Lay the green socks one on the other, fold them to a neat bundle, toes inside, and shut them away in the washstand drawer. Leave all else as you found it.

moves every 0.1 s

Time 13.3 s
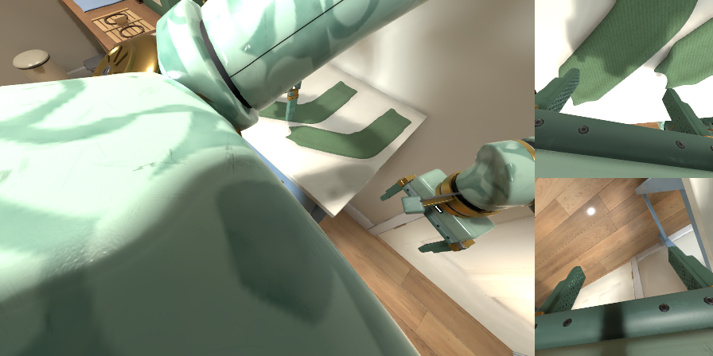C561 R572601278499600500462500593110e590532209 L509594362500600500539500408110e541501310 E567562

hold
E492499
E471498
E440496
E407494
E378492
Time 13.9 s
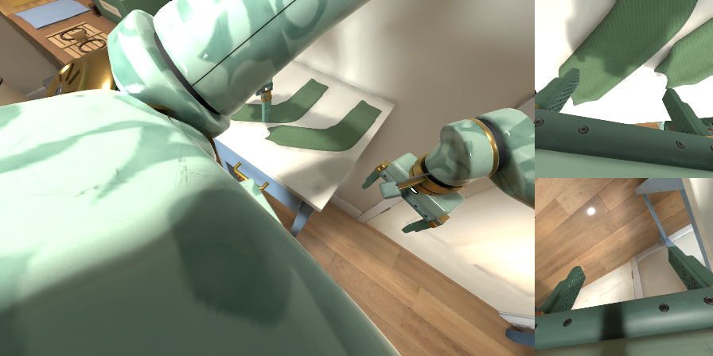C561 R562601292499600500445500583110e593532227 L484594362500600500556500417110e526502316 E556561

E357491
E347490
E347490
E359491
E381493
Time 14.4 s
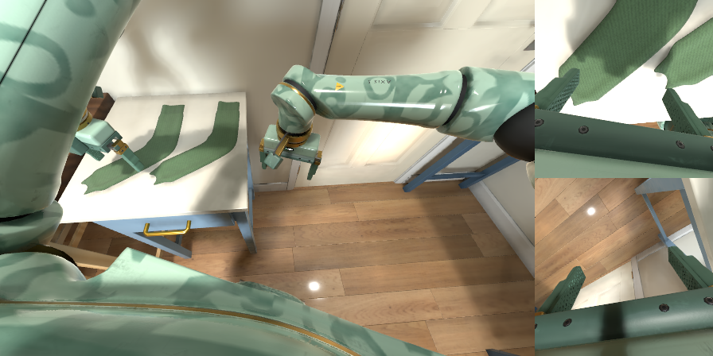C558 R505602319499600499402500521110e572533295 L400595315500600500598500480110e461502311 E512558

E412495
E447497
hold
hold
hold
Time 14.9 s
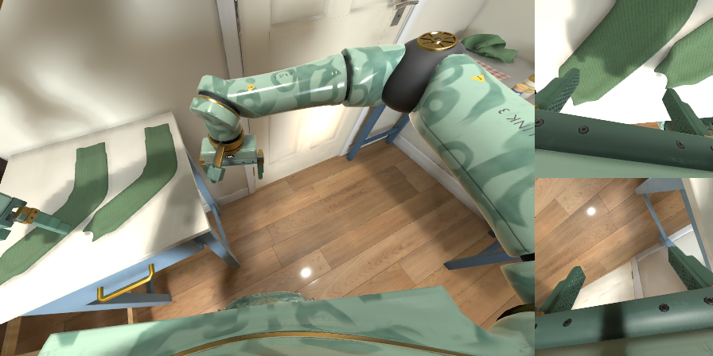C557 R478602317500600499400500490110e550533314 L380595281500600500599500510110e440503296 E494557

hold
hold
hold
R501489500500500500460 L502494500500499500460
R505479502500500500460 L505488501500498500460
R519476510500503500460 L508482501500497500460
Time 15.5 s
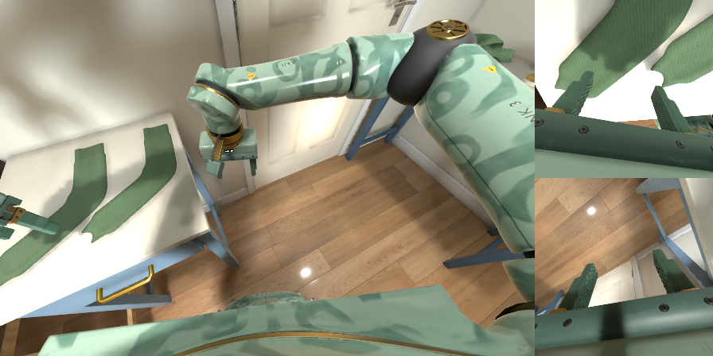C557 R480596317500600499400500490068e551530315 L381592281500600500599500513068e441501295 E494557

R532479517500505500460 L510479501500496500460
R539483522500506500460 L511477503500496500460
R541486522500507500489 L510476503500496500486
R542487522500507500500 L510477502500496500500e516487490
R542487523500506499500 L510477501500496500500
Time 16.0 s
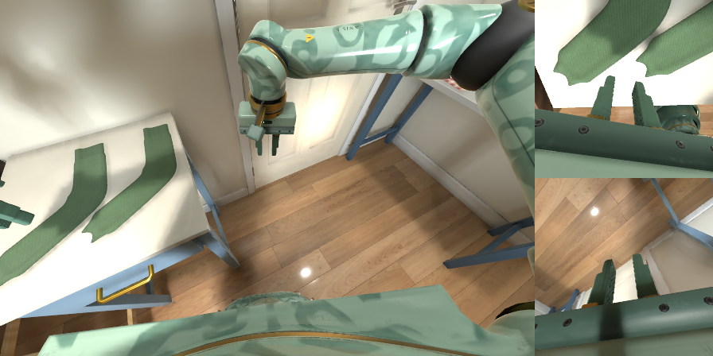C557 R500588329499600499400499502024e569524314 L386580282500600500598500520024e451496291 E494557

R542487523500506499500 L510476502500496499500
R542488523500506499500 L510476502500496499500
R542488523500507500500 L510477502500496500500e513481483
R542487522500507500500 L510477502500496500500e508470475
R542487522501506499500 L510476502500497500500e505466469
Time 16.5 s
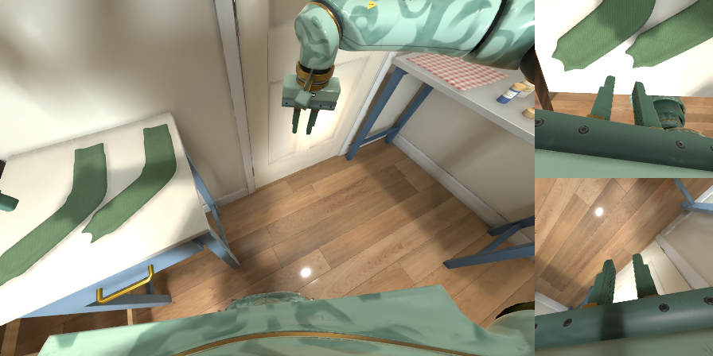C557 R522582341499600499401499514024e586521309 L392568283500600500596500527024e458487283 E494557

R541487522501506499500 L509476502500497500500e504468468
R541488523500506499500 L509477502500496500500e503472469
R542487523500507500500 L510477502500496499500e503475470
R541488523500507499500 L510477502500496499500e503479471
R541488522500506499500 L510477502500496500500e503483472
